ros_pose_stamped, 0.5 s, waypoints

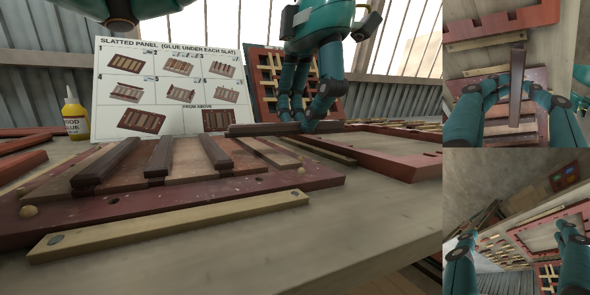R 370 -371 202, 29 -17 -94, 2 99 -17, 126, tips 0 -75 146, 12 74 147, -12 74 147. L 422 -37 69, 1 -1 -100, -95 -31 0, 18, tips 0 18 145, 12 -17 147, -12 -17 146. Base. Head 14 17. Camera 181 23 95, 93 23 -30, 25 -97 0
right_pose: {position: {x: 0.3703, y: -0.3708, z: 0.2025}, orientation: {x: -0.004, y: 0.985, z: -0.087, w: 0.148}}
right_gripper: {position: 0.1261}
right_thumb: {thumb_x: 0.0000, thumb_y: -0.0749, thumb_z: 0.1456}
right_index: {index_x: 0.0115, index_y: 0.0737, index_z: 0.1467}
right_middle: {middle_x: -0.0115, middle_y: 0.0737, middle_z: 0.1467}
left_pose: {position: {x: 0.4222, y: -0.0371, z: 0.0691}, orientation: {x: 0.808, y: -0.589, z: 0.007, w: 0.002}}
left_gripper: {position: 0.0180}
left_thumb: {thumb_x: 0.0000, thumb_y: 0.0178, thumb_z: 0.1453}
left_index: {index_x: 0.0115, index_y: -0.0172, index_z: 0.1466}
left_middle: {middle_x: -0.0115, middle_y: -0.0173, middle_z: 0.1465}
base: {forward: 0.0000, left: 0.0000, turn_left: 0.000}
head: {pan: 0.248, tilt: 0.300}

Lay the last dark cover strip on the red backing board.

right_pose: {position: {x: 0.3706, y: -0.3703, z: 0.2027}, orientation: {x: -0.003, y: 0.986, z: -0.085, w: 0.144}}
right_index: {index_x: 0.0115, index_y: 0.0736, index_z: 0.1468}
right_middle: {middle_x: -0.0115, middle_y: 0.0736, middle_z: 0.1468}
left_pose: {position: {x: 0.4382, y: 0.0043, z: 0.0703}, orientation: {x: 0.982, y: -0.190, z: -0.001, w: -0.003}}
left_gripper: {position: 0.0036}
left_thumb: {thumb_x: 0.0000, thumb_y: 0.0063, thumb_z: 0.1401}
left_index: {index_x: 0.0115, index_y: -0.0081, index_z: 0.1431}
left_middle: {middle_x: -0.0115, middle_y: -0.0083, middle_z: 0.1429}
base: {forward: -0.0001, left: -0.0004, turn_left: 0.000}
